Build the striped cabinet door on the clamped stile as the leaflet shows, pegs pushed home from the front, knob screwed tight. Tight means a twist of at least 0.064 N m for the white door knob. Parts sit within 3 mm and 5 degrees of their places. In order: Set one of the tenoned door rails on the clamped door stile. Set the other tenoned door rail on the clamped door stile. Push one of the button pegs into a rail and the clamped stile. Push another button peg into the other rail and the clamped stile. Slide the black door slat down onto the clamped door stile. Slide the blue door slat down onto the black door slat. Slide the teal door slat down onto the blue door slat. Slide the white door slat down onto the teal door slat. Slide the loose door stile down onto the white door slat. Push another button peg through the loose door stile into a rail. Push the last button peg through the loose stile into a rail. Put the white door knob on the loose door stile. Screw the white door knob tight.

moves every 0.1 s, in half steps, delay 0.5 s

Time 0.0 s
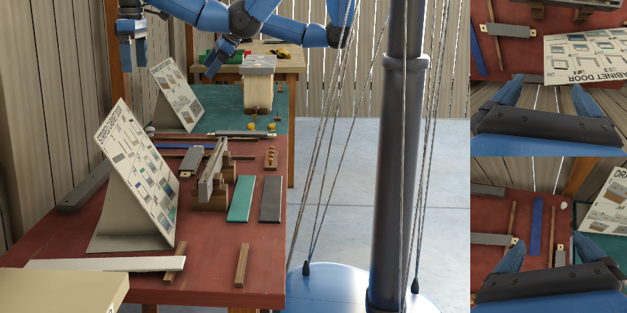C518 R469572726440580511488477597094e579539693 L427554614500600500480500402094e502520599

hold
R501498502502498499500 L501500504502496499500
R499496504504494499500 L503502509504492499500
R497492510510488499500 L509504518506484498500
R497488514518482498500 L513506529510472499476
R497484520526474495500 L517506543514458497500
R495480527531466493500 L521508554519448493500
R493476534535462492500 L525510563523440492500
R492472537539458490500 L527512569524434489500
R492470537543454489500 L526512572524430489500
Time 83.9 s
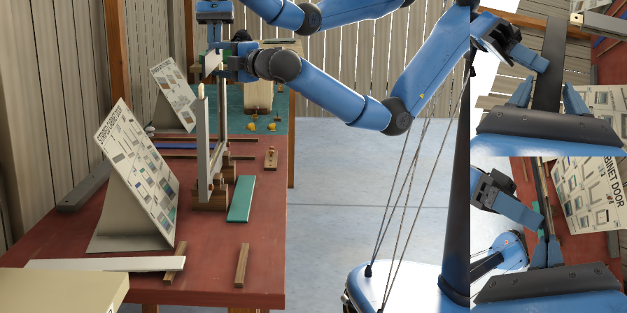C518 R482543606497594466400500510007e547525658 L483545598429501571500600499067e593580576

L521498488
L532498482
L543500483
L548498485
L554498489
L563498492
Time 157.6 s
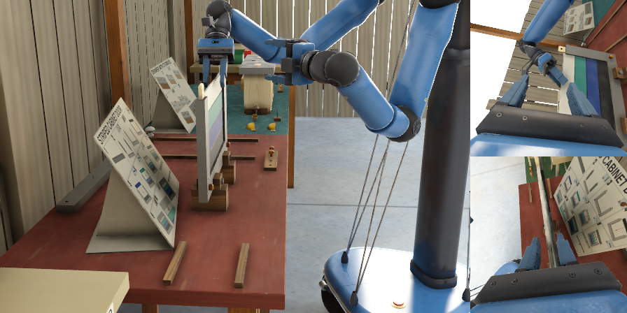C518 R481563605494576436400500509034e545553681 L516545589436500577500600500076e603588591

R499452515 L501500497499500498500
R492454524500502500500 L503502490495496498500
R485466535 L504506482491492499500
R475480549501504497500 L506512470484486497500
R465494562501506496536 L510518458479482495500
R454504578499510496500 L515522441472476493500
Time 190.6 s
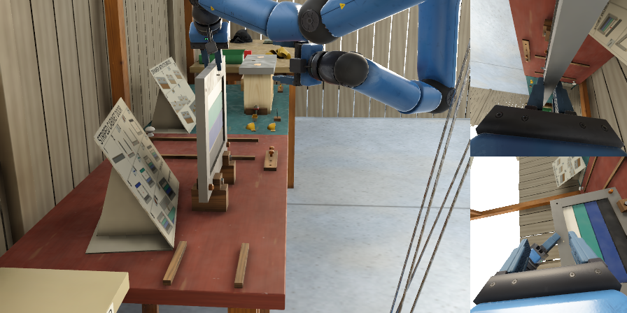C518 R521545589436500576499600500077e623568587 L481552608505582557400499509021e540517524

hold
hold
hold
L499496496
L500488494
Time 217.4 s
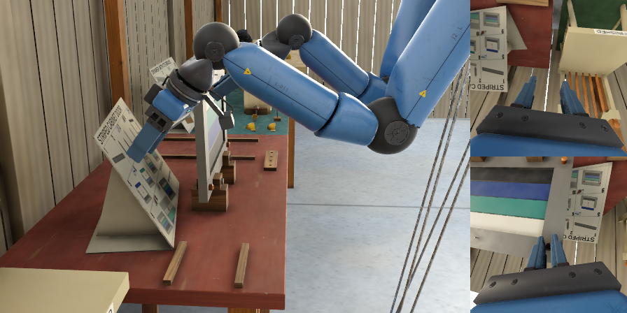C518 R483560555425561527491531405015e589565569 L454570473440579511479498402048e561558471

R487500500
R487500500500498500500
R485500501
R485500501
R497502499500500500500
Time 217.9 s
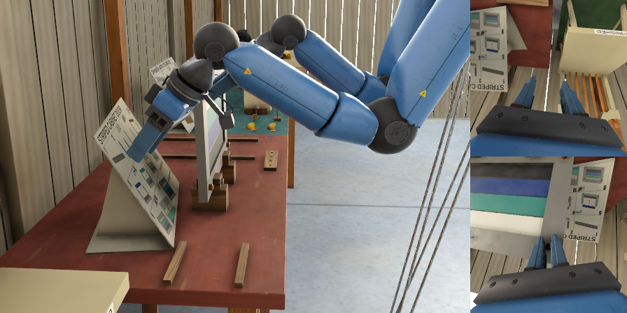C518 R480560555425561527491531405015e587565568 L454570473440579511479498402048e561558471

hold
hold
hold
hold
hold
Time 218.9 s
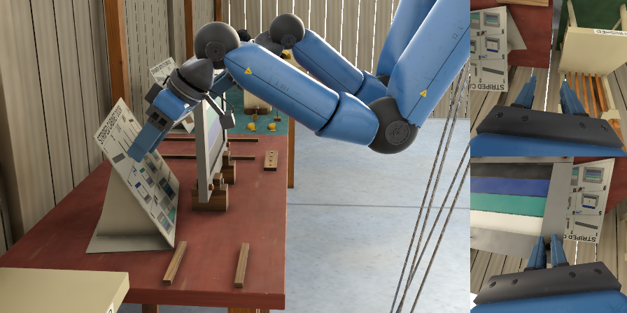C518 R480560555426561527491531405015e586564568 L454570473440579511479498402048e561558471

hold
hold
hold
hold
hold
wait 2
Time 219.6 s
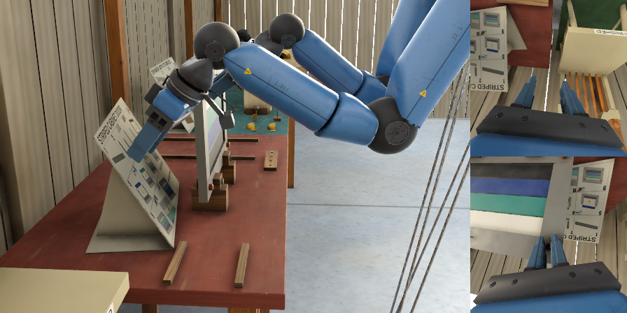C518 R480560555426561527491531405015e586564568 L454570473440579511479498402048e561558471

R503498501
R509496501501500502500
R523490498
R535486496
R540484494
R538484495
R528488496
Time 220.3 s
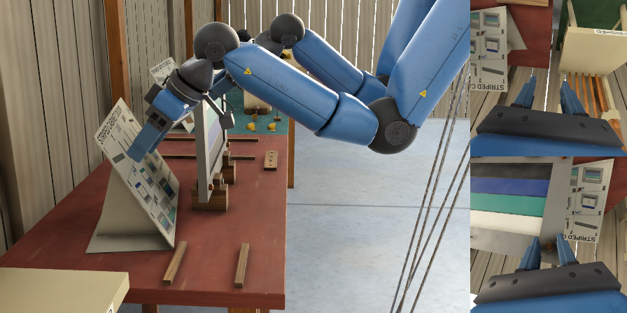C518 R480560554426561527492531405034e586564568 L454570473440579511479498402048e561558471

R516494496
R506498498
R502498499
hold
hold
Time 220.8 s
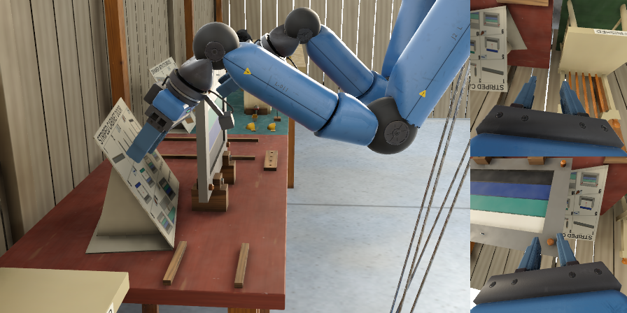C518 R488556553425561527491531405034e591566569 L454570473440579511479498402048e561558471

hold
B499498502
B498495504
B497491507
B495487510
B493483514
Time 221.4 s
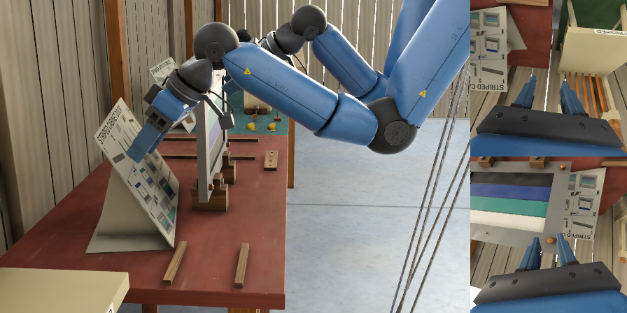C518 R491555553425561527491531405034e591566569 L454570473440579511479498402048e561558471

B492480517
B491476520
B490473522
B489470525
B488466527
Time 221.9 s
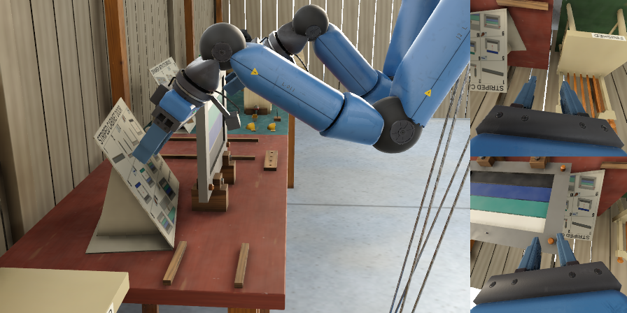C518 R492556553425561525494531405034e592566571 L457570473440579510481498402048e564558473

B486463530
B485461532
B485458534
B484455536
B483453539
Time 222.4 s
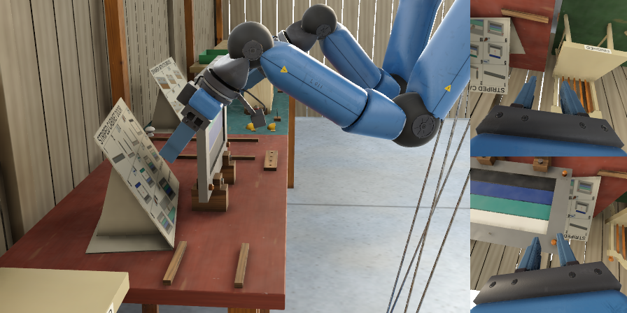C518 R496555556423561518502531405034e595566582 L468570473439579504490498401048e574558481

B482452540
B482450541
B482447542
B481446544
B480445545
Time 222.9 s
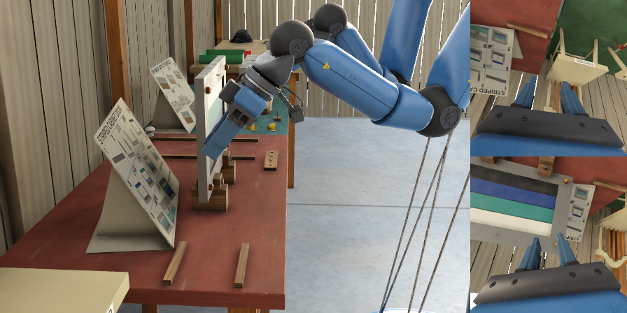C518 R503555561421561508514531406034e597566599 L486570475439579497503498400048e589558497

B480445545
B481444545
B481444546
B480443546
B480444546
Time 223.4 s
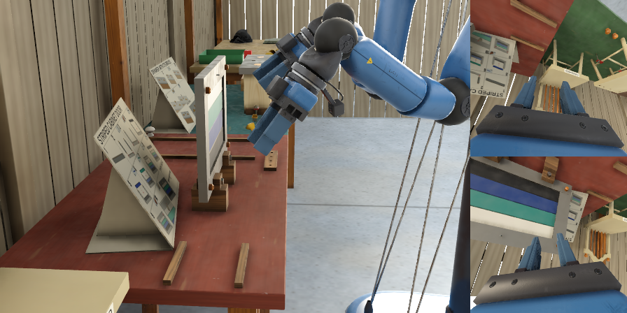C518 R510555569421561495529531410034e597566621 L507570481440579487519498402048e605558519

B480444545
B480445545
B481446544
B481447543
B482449542
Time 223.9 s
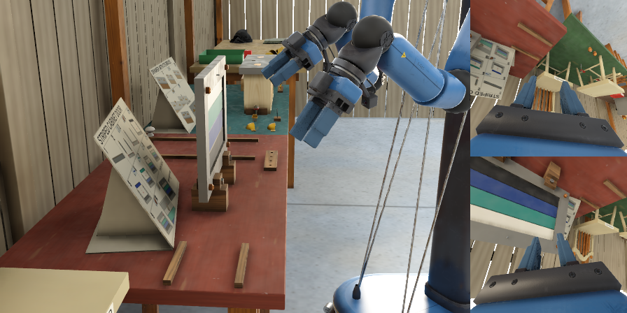C518 R516555578423561481545531416034e592566645 L529570492444579476536498407048e619558545

B482451541
B483452539
B483454537
B485457535
B485460533
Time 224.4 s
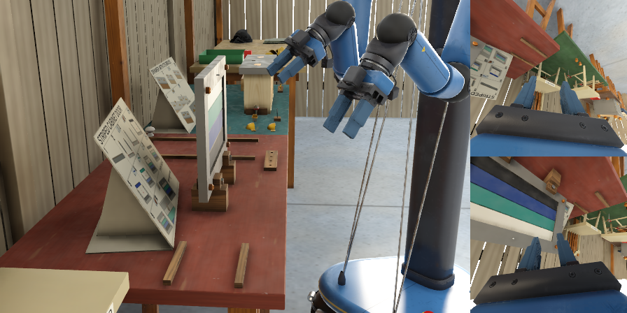C518 R520555588427561469558531425034e584566667 L548570505449579467551498414048e627558573

B486463530
B487466528
B489469526
B489471523
B490475520
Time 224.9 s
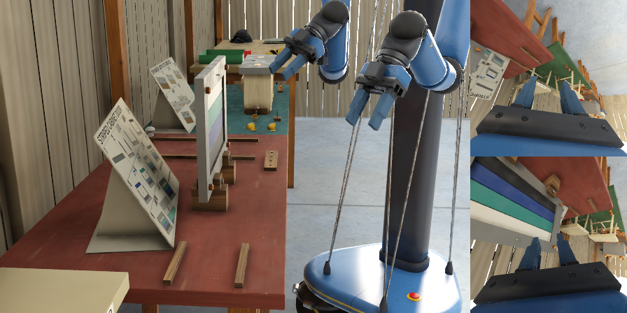C518 R522555597432561458569531434034e574566684 L561570519454579460563498422048e630558598

B492479518
B494482515
B494485512
B495490509
B497494505
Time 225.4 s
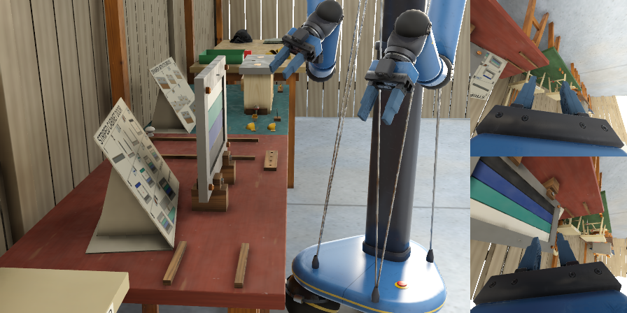C518 R523555603437561452575531441034e565566696 L570570529458579456571498429048e630558616

B499497502
hold
hold
hold
hold
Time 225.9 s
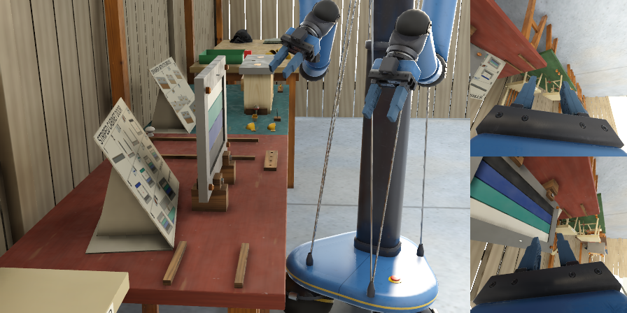C518 R523555606439561449578531445034e561566701 L573570535460579454574497433048e630558625

hold
R501500502 L501500502
R500508500e500510500 L500508500e500510500
R500522500e500522500 L500522500e500522500
R500532500e500534500 L500532500e500534500
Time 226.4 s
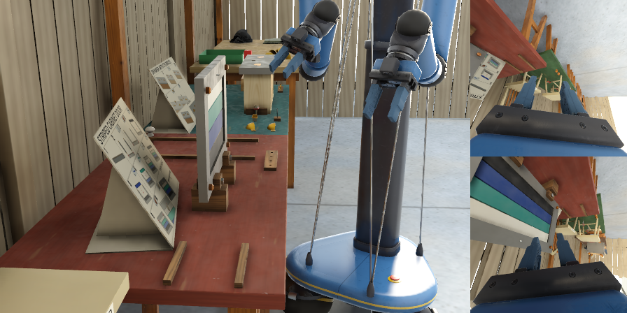C518 R523556606439561449578531445034e560566702 L574570534460579454574498433048e630558626

R500542500e501540502 L500542500e500540500
R500550500e499544504 L500550500e501544504
R500548500e499542504 L500548500e501544504
R500542500e501540502 L500542500e501542502
R500540500e500540500 L500540500e500540500
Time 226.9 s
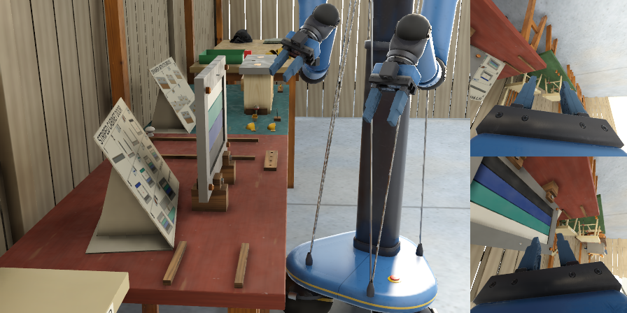C518 R523559606439561449578531445034e560568702 L574574535460579454574498433048e630561626

R500540500e500540500 L500540500e500540500
R500540500e500540500 L500540500e500540500
R500538500e500540500 L501538502e500540500
R501538502e500540500 L501538502e500540500
R501538502e500540500 L500538500e500540500
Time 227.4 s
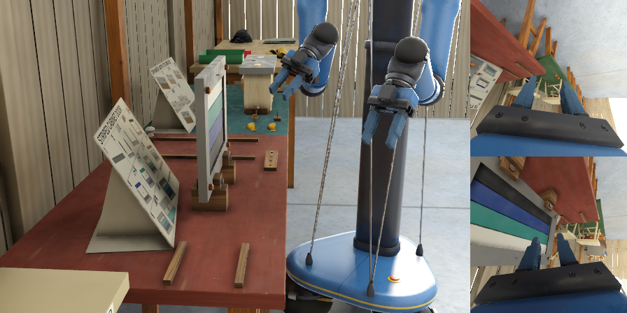C518 R523572606439561449578531445034e560580703 L574586535460579454574498433048e630572627

R500540500e500540500 L500540500e500540500
R500538500e499540498 L500538500e500540500
R500540500e500540500 L500538500e500540500
R500538500e500540500 L500538500e500540500
R500538500e499540498 L500538500e500540500
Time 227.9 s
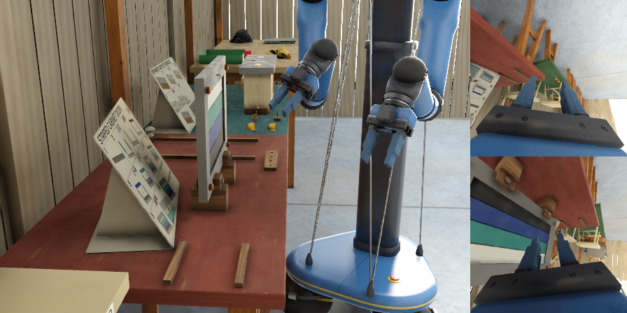C518 R523583606439561449578531445034e560591703 L574598535460579454574498433048e630583627

R500532500e501540496 L500532500e499538498
R500522500e500532494 L500520500e499532496
Re501516496 L500508500e499516496
R501500502
hold
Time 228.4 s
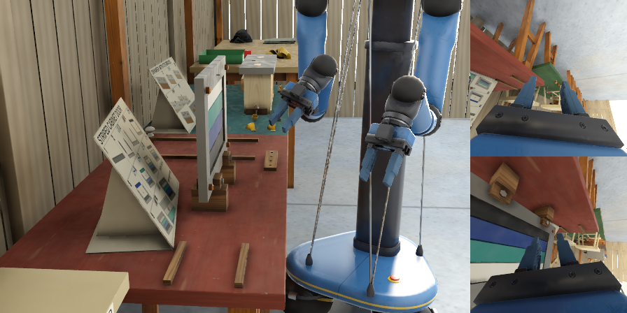C518 R523594606439561449578531445034e560602703 L574609535460579454574498433048e630594627

hold
hold
R494504506501502497500
R489506517503504497500
R479508535504508494500
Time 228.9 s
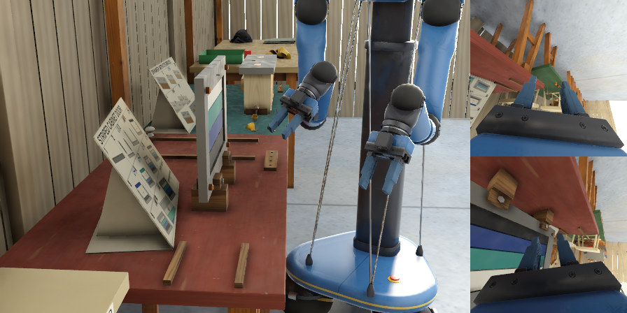C518 R523598606439561449578531445034e560608701 L574612535460579454574498433048e630601626

R469514551505512490522
R459520570506516487500
R451522588509520484500
R445526602510524481500
R442528610512524481500
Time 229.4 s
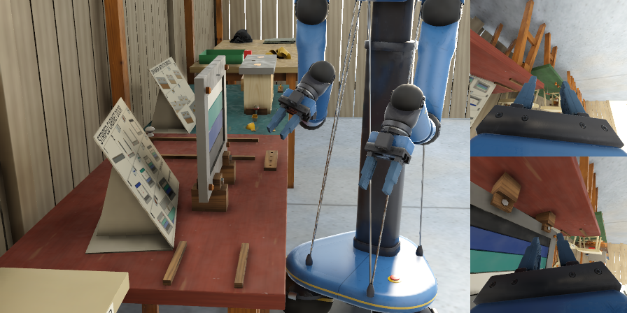C518 R522599609440563451577530444034e560608702 L574613535460579454574498433048e630601626

R439528613512524481500
R436528612510526481500
R431528610511526483500
R426526607510526486500
R419524601508526487500
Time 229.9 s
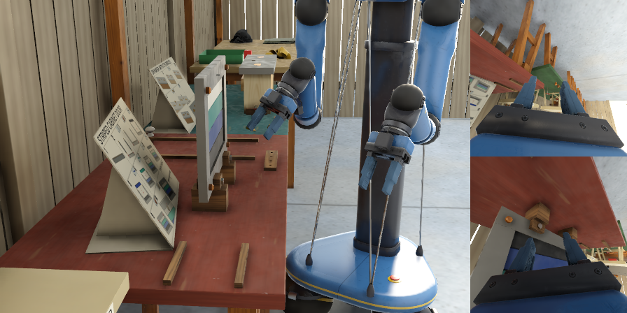C518 R509605632442575466570524433056e558610712 L574613535460579454574498433048e630601626

R415522594508526487500
R409520590506526487500
R404520588505526490500
R401518586503526490500
R401516584503526490500
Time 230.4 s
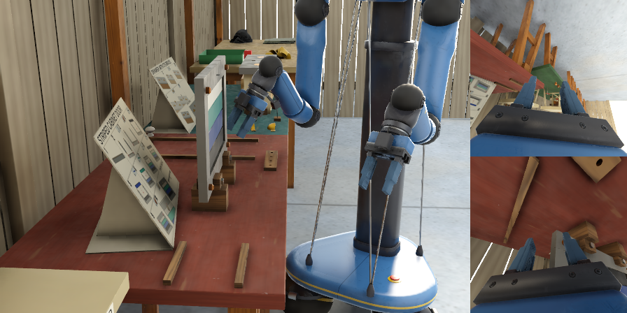C518 R491612663450586486556520420056e557611721 L574613535460579454574498433048e630601626

R403516584501524491500
R403514586499524490500
R406512589498524488500
R409512590498524488500
R412510593497524486500
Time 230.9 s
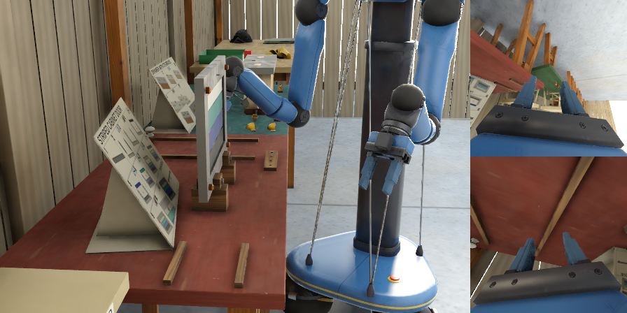C518 R466618687460591500538516409056e549611719 L574613535460579454574498433048e630601626

R415506594496524482500
R415504596496524482500
R417502595496524482500
R419500595496522482500
R422498592495522485500
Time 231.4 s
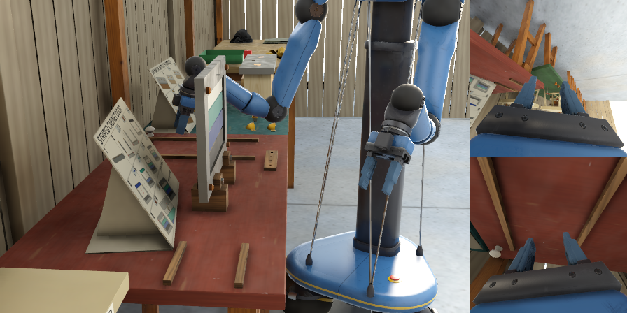C518 R441622712472596505518511402056e529606719 L574613535460579454574498433048e630601626

R434498583493520487500
R445496573494518489500
R461496558495514493500
R473496544498510494500
R482496528499506496500
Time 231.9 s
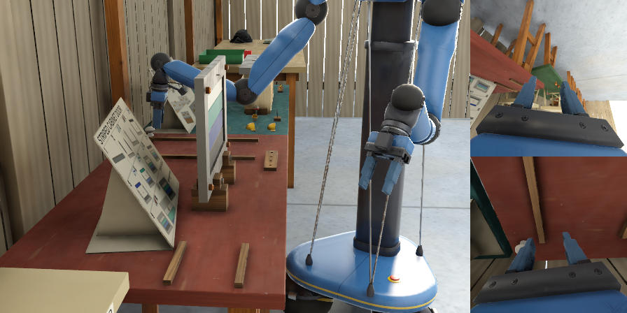C518 R420624738490599505498504400056e504592729 L574613535460579454574498433048e630601626

R491496516500504500500
R496498508
R499498503500502500500
hold
hold
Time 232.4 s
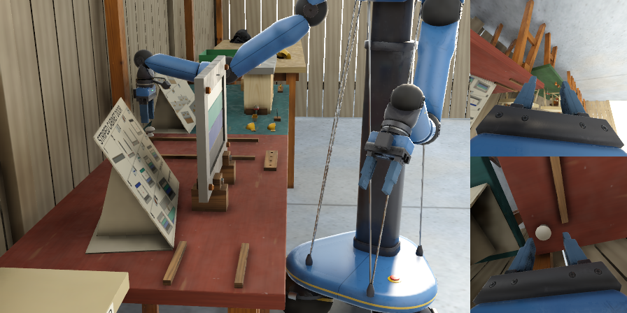C518 R409623755500600500484500401056e488573739 L574613535460579454574498433048e630601626

hold
hold
R499500498
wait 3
R503506501
R504514501
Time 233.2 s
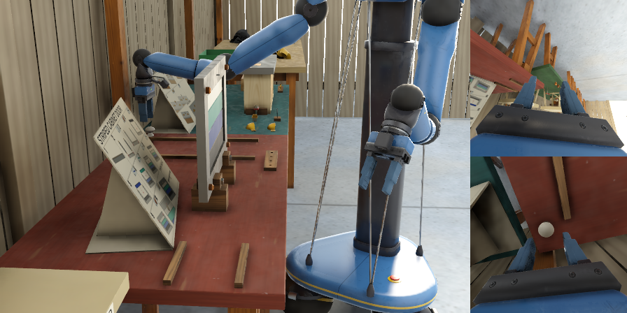C518 R408623756500600500482500402056e486571741 L574613535460579454574498433048e630601626

R508524504
R510532505500498500500
R508534506
R506530504
R504528501
R502528499
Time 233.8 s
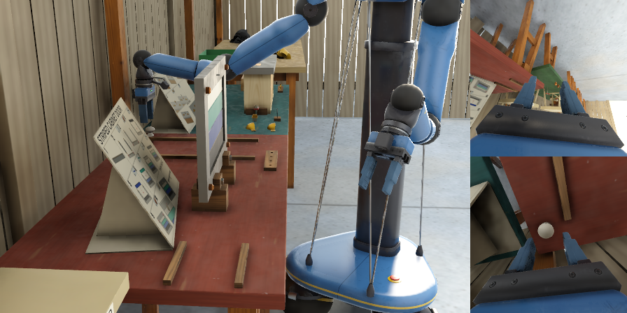C518 R408625756500600500482500402056e486571740 L574613535460579454574498433048e630601626

R500522500
R500514500
hold
hold
R500498500499500503460
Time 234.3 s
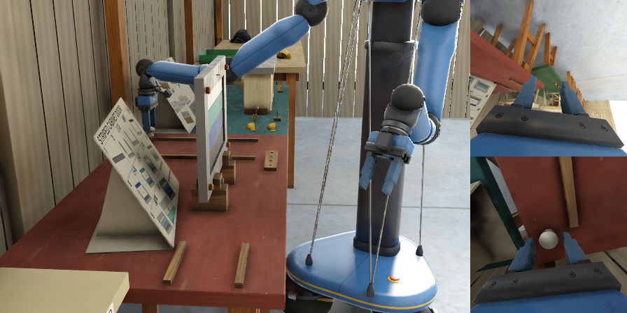C518 R410633757500600500483500401056e488574741 L574613535460579454574498433048e630601626

R500500500500500500460
R501500502500500500460
hold
hold
R500500500500500500460
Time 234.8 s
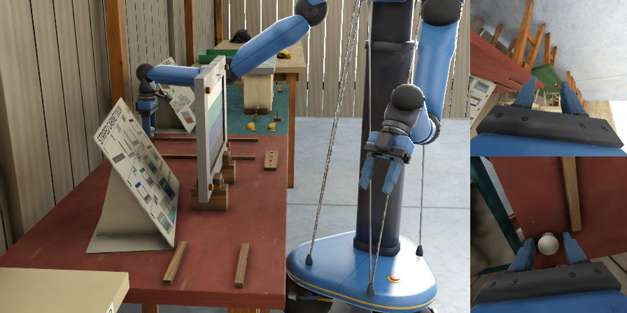C518 R410637757500600500483500401056e488574741 L574613535460579454574498433048e630601626

hold
hold
R500498500
R500492500
R500486500
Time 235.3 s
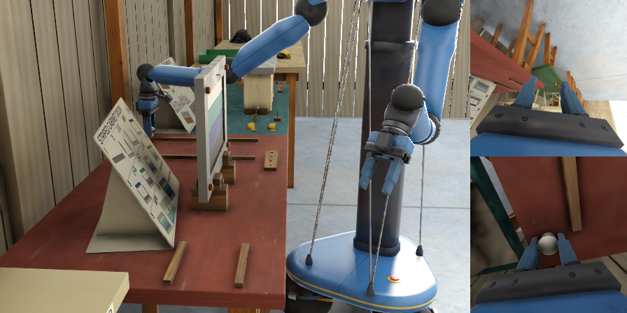C518 R410637757500600500483500401036e489574741 L574613535460579454574498433048e630601626

R500474500
R500462500
R500456500
R500458500
R500470500
R500482500
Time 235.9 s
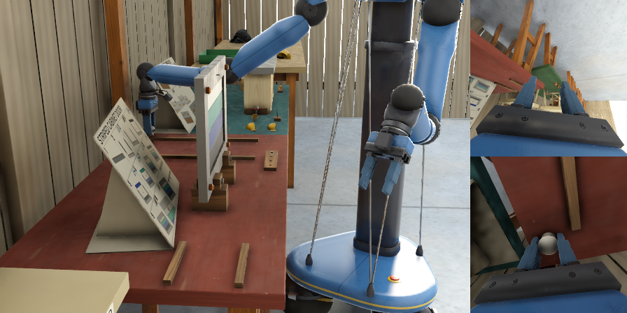C518 R410635757500600500483500401035e489574741 L574613535460579454574498433048e630601626

hold
hold
hold
R503498497503498501500
R507496489504496501500
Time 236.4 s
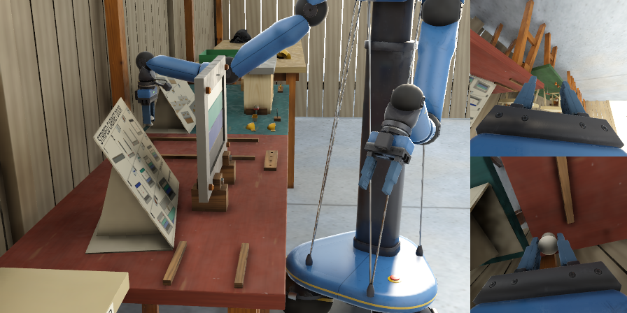C518 R410625757499600500483500401035e488574741 L574613535460579454574498433048e630601626

R511494477510494503500
R516490467515490505500
R528486454520486508500
R539480443523482511500
R555474434528478513500
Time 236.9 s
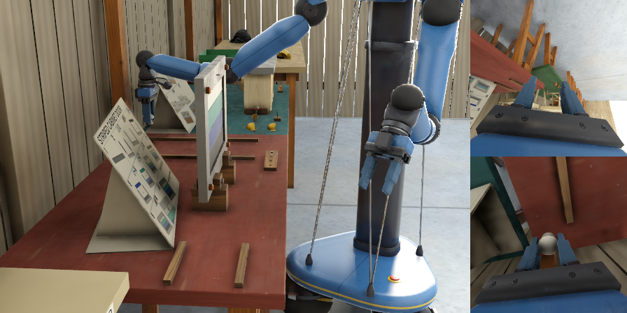C518 R410624756499600501484501401035e488574740 L574613535460579454574498433048e630601626

R565468426533476516500
R572464421536476519500
R575460420535476521500
R577458419533474522500
R579456417531472521500
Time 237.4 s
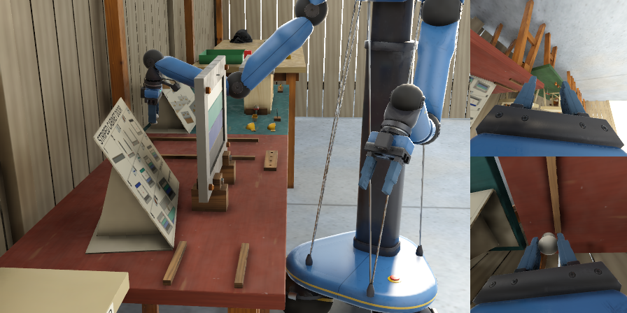C518 R418620744490598518496517402035e497586731 L574613535460579454574498433048e630601626

R579456417528472520500
R579454417526472518500
R579454419522472515500
R582454422522474513500
R585452423524476513500
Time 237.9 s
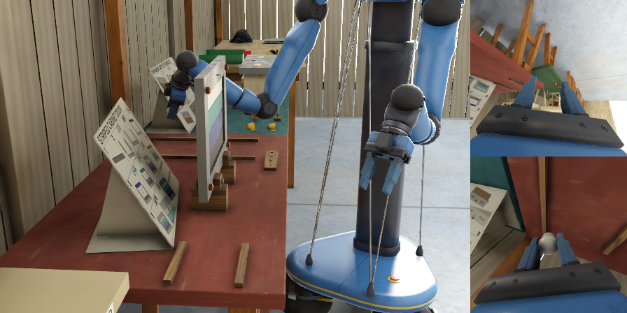C518 R438609722465584542513549414035e521602716 L574613535460579454574498433048e630601626

R586450425527480511500
R586450427527482511500
R586450427528484513500
R561464444520488510500
R525484474
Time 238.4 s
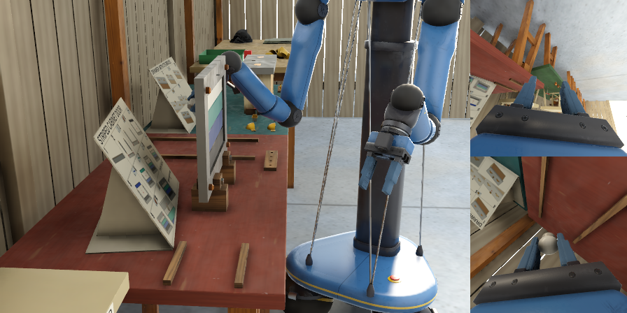C518 R460596699441566547523570432035e541608711 L574613535460579454574498433048e630601626

R502496495503498501500
hold
hold
hold
R504496492501498504500
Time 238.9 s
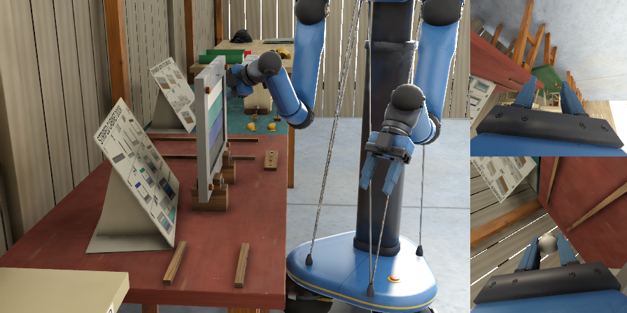C518 R480585682428549550524585453035e550609706 L574613535460579454574498433048e630601626

R508492482503492509500
R518484468507486514500
R530476453511480519500
R550470438516480522500
R567466425518480521500
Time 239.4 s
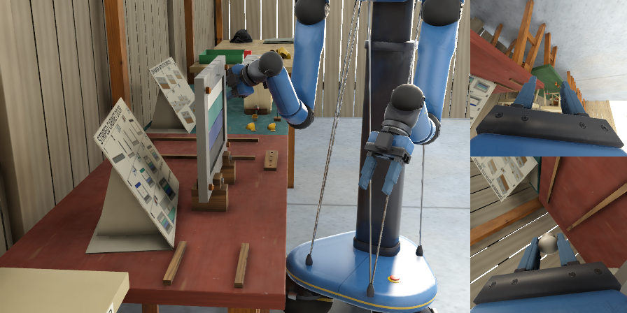C518 R479585681428548550524585453035e550609706 L574613535460579454574498433048e630601626

R570462411517480517500
R565460398515482514500
R549458383517482511500
R531460374517480511500
R522460371516480509500
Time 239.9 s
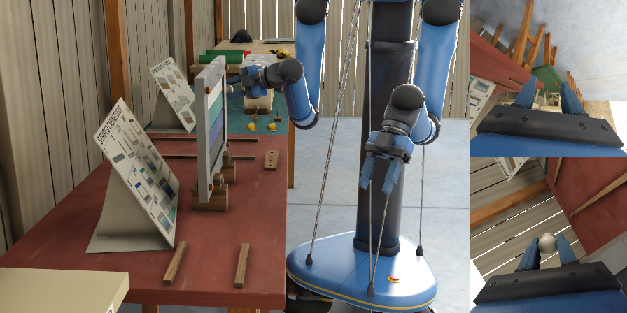C518 R488579669414530542516593466035e555609706 L574613535460579454574498433048e630601626

R522460371513480508500
R521460374514478510500
R521462380514478510500
R518468396513480508500
R513474417511484507500
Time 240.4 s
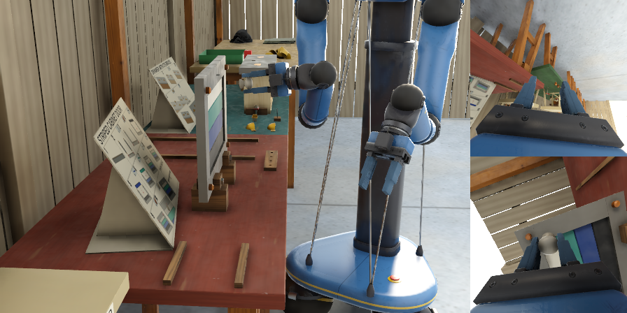C518 R502568638405513529509598484035e559604690 L574613535460579454574498433048e630601626

R496480442506488506500
R480486461503492503500
R464492481503496501500
R454496495
R460500502
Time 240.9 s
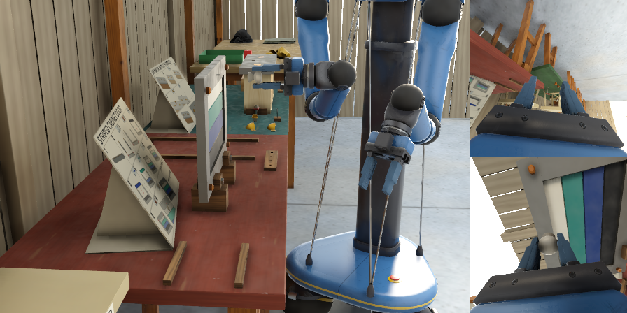C518 R507559606401502513502600498035e562594671 L574613535460579454574498433048e630601626

R473500503
R488500502
hold
hold
R494498502
